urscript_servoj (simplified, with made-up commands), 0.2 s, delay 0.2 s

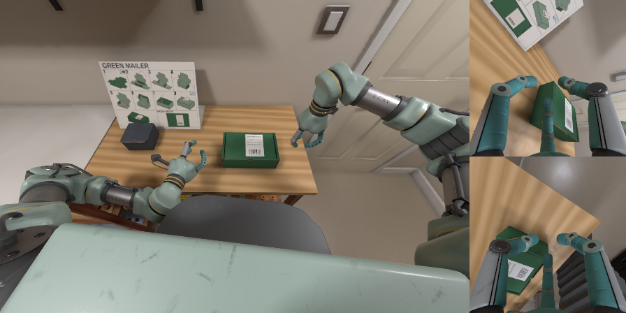R joints 78 40 -79 102 -137 117 16, 499 -205 988, -1 0 -100, -100 -9 1, 36, tips 0 -26 146, 22 13 146, -23 13 147. L joints 43 53 -101 143 -7 -108 -51, 426 196 977, 97 -8 -24, 24 -2 97, 40, tips 0 28 147, 25 -14 147, -24 -14 147. Torso joints 436. Base. Head 6 56. Camera 96 8 1458, 55 6 -84, 11 -99 0
right: servoj([1.3671, 0.7052, -1.3799, 1.7787, -2.3923, 2.0401, 0.2762])
right: rq_move(191)
right: set_thumb([0.000, -0.026, 0.146])
right: set_index([0.022, 0.013, 0.146])
right: set_middle([-0.023, 0.013, 0.147])
left: servoj([0.7511, 0.9298, -1.7577, 2.5008, -0.1263, -1.8893, -0.8963])
left: rq_move(183)
left: set_thumb([0.000, 0.028, 0.147])
left: set_index([0.025, -0.014, 0.147])
left: set_middle([-0.024, -0.014, 0.147])
set_torso([0.436])
set_base([0.000, 0.000, 0.0000])
set_head([0.1082, 0.9860])

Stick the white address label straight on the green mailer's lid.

halt
